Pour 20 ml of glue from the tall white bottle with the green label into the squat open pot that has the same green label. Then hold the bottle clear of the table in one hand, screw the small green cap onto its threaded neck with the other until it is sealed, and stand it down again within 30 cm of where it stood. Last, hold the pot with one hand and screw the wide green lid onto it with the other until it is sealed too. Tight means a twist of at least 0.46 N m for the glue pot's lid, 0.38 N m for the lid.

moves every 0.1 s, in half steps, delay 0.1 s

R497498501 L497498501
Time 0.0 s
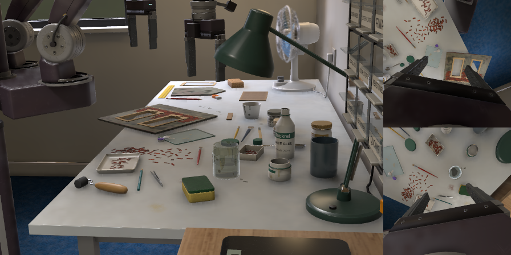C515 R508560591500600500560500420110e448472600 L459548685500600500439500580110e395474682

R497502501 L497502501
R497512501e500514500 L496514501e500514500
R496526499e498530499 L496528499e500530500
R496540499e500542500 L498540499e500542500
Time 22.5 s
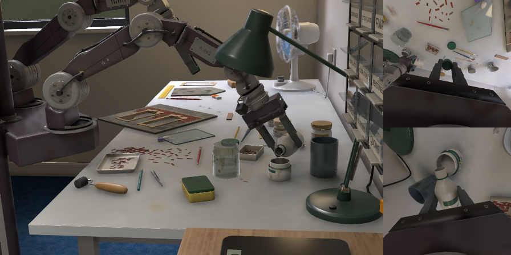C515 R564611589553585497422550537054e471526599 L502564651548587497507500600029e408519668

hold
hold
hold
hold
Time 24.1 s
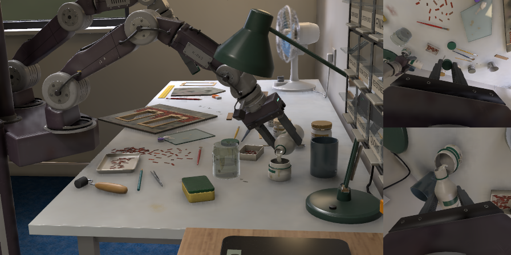C515 R565609590558581507425550544054e469524595 L502564651548587497507500600029e408519668

R496494499505500497500
R496490499510500495500
R498488499513500494500
R497488501511500493500
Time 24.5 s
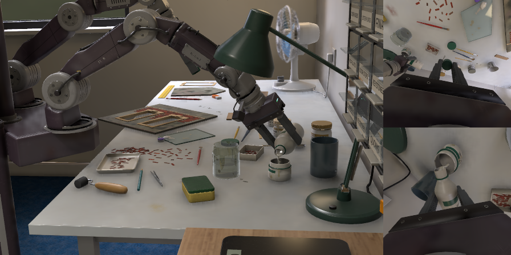C515 R564608589560579511426549546054e468524594 L502564651548587497507500600029e408519668

hold
R498494499503500499500
hold
L497498501
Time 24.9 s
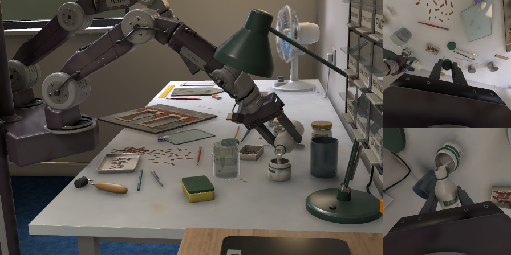C515 R565607589562577514427549548054e468523593 L502564651548587497507500600029e408519668

R496496501
hold
hold
L496498501
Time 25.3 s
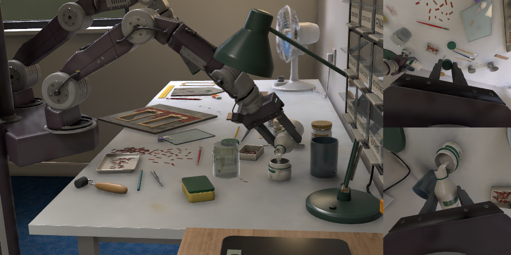C515 R564607589562577514427549548054e468523593 L502564652548587497507500600029e408519668

hold
hold
hold
R497500501495500503500
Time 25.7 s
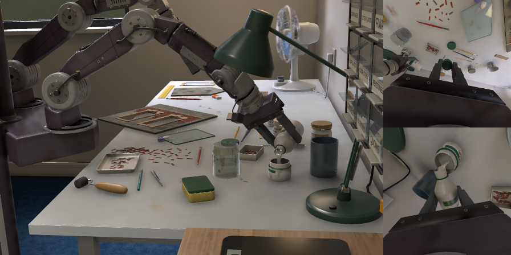C515 R564607589562578514427549548054e468523593 L502564652548587497507500600029e408519668

R497506501487500506500
R497512501478500510500
R497514501473500512500
R498510499468500515500
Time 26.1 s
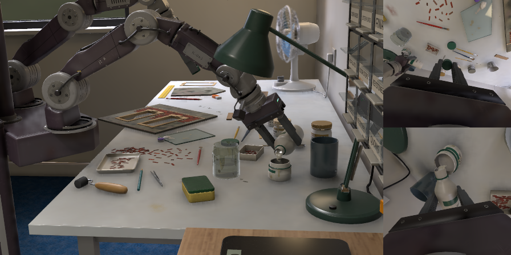C515 R564610590557582506424550542054e469524595 L502564652548587497507500600029e408519668

R495502496463500518500
R494492494460500519500
R494480492458500520500
R493476489458502518500
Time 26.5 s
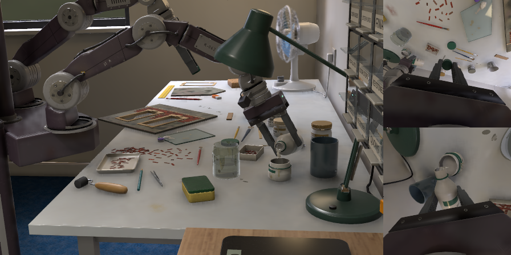C515 R564610589545588484417548529054e472528602 L502564652548587497507500600029e408519668

R493476489464502516500
R494480492475502511500
R495488496487500506500
hold
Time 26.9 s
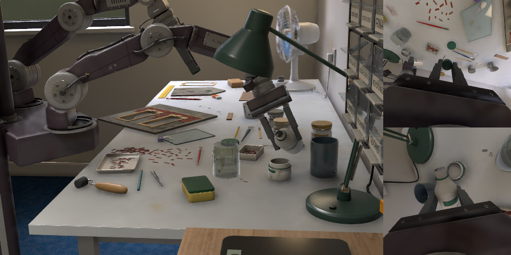C515 R563606587536586464413544519054e476534608 L502564652548587497507500600029e408519668

hold
hold
hold
hold
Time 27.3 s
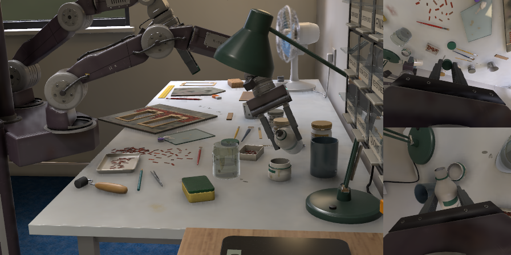C515 R563606587535586463412544518054e476535609 L502564652548587497507500600029e408519668

hold
hold
hold
hold
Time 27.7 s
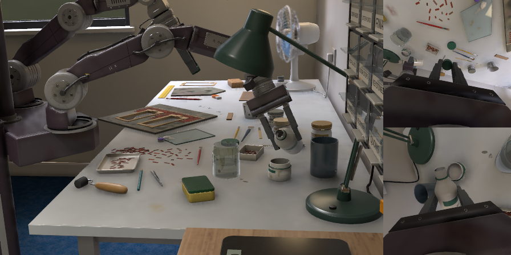C515 R563606587535586463412544518054e476535609 L502564652548587497507500600029e408519668

hold
hold
hold
hold
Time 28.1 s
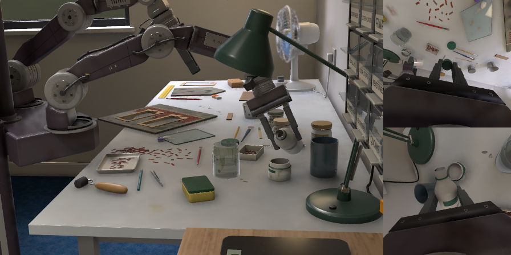C515 R563606587535586463412544518054e476535609 L502564652548587497507500600029e408519668

hold
hold
hold
hold
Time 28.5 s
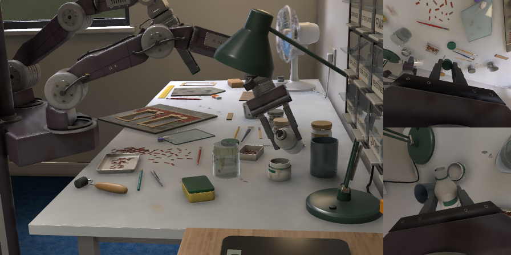C515 R563606587535586463412544518054e476535609 L502564652548587497507500600029e408519668

hold
hold
hold
hold
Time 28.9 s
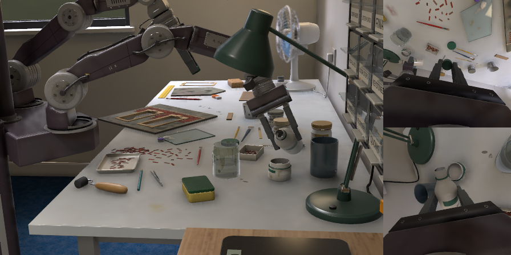C515 R563606587535586463412544518054e476535609 L502564652548587497507500600029e408519668

hold
hold
hold
hold
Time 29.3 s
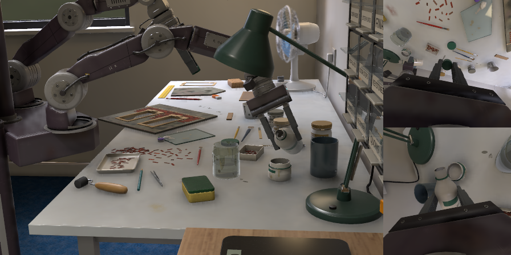C515 R563606587535586463412544518054e476535609 L502564652548587497507500600029e408519668

hold
hold
hold
hold
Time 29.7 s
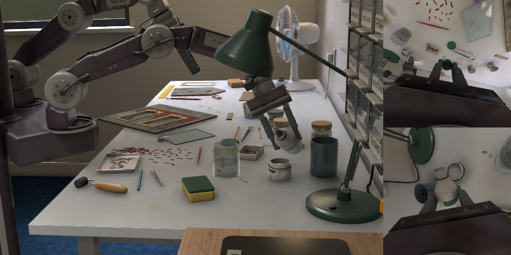C515 R563606587535586463412544518054e476535609 L502564652548587497507500600029e408519668

hold
hold
hold
L488496511493488502500
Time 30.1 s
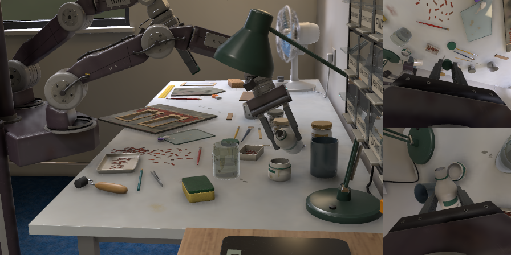C515 R563606587535586463412544518054e476535609 L502564652548587497507500600029e408519668

L476492522487472506500
L463488536480456510500
R496494501498500499500 L454488546477444514500
R492480499488498505500 L449486553475434513500
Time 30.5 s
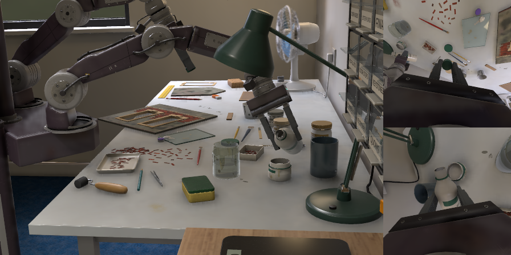C515 R563606587535586463412544518054e476535609 L497562657545590498483511598029e406517670

R483464501477494512500 L448486552474430515500
R472454508469490517500 L447486554475430513500
R462452519465486518500 L448486552475428513500
R447462542470478516500 L448486552477428514500
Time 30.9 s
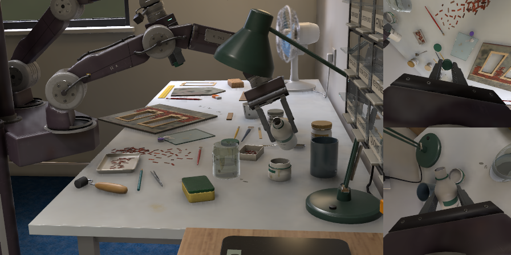C515 R559600588530582451408538506054e476536613 L487560668536593501437523574029e401511674

R434476563474468515500 L448486552479428512500
R426482575479464512500 L448486552482426511500
R424484581480462510500 L450486551482426511500
R424486581480462510500 L450486551484426512500
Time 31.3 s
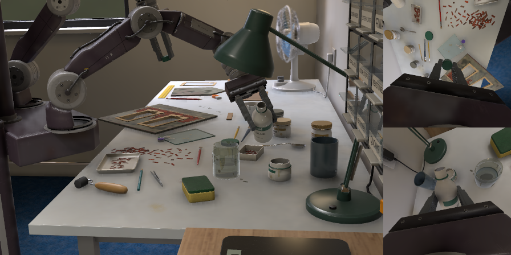C515 R547595601536574444407528478054e467523621 L477557679527596503407525527029e397508679

R426488579480462508500 L451486549484426512500
R429488578481462507500 L451486549486426510500
R431488579482460505500 L453486550486426510500
R433486577484460503500 L453486550488426511500
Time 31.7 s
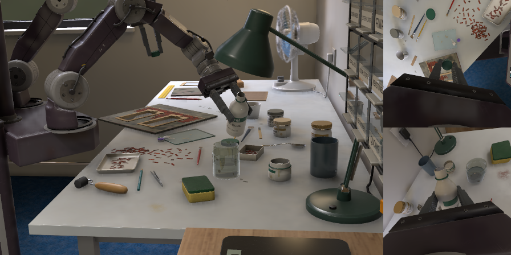C515 R532593618549568445416518448054e454512628 L467554690517598504406517472029e395506683

R435488578485460501500 L453484548490424512500
R436488576485460500500 L451486547491424510500
R436488574486458498500 L451486547493426510500
R438488575486458498500 L454486546493428510500
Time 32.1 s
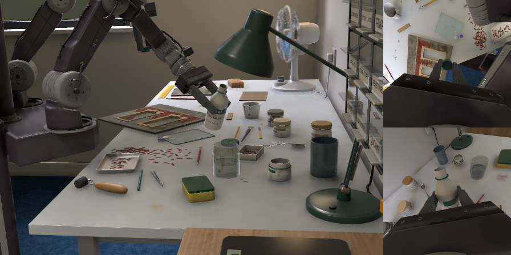C515 R519590634564562455436511424054e442506633 L458551700508600502434507425029e394506687

R438490575487458496500 L457488541494432511500
R440490575489458494500 L466490533495444509500
R438490575489458494500 L476492524498460506500
R438488575490458493500 L486496510499478504500
